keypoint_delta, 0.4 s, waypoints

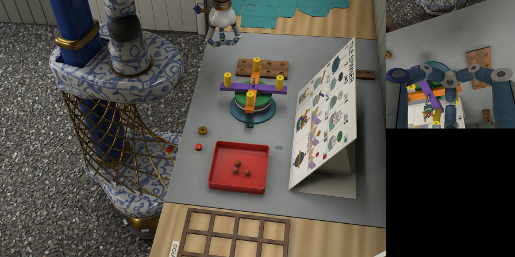R 26 1041 1341, -1 100 -1, 83 1 56, 20, tips 0 -19 131, 16 9 131, -15 9 131. Base. Camera 1228, -5 73 68, 100 7 0

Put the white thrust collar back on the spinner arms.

R584504389512501508487501491t500508496i490494493m510494493 B500500500
